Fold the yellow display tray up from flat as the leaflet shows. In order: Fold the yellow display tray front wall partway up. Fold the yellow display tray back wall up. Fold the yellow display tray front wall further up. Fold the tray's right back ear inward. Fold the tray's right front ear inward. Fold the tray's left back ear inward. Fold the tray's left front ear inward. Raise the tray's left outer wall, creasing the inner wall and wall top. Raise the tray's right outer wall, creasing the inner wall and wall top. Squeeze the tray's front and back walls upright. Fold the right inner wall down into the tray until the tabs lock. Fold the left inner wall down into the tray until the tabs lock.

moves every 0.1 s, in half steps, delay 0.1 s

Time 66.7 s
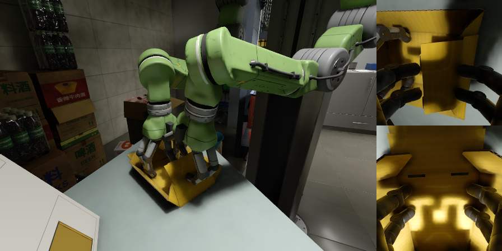C522 R482571356500600499577501564074t519455646i518545646m482545646r482455647e524513420 L498562337483596520562526426045t518530631i518469630m482470630r482530631e577510360

Rr500501500 L509456484483500483500r500501500
L501448496t500501500
L496458499e492474499
L498482498
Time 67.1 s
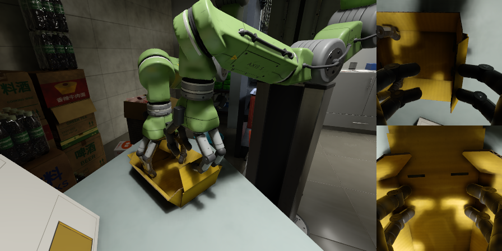C522 R482571356500600500577500564074t519455646i518545646m482545646r482455646e524513420 L501553334493599508564511424045t519530630i518469630m482470630r482531630e574505360

hold
L500502498
hold
hold
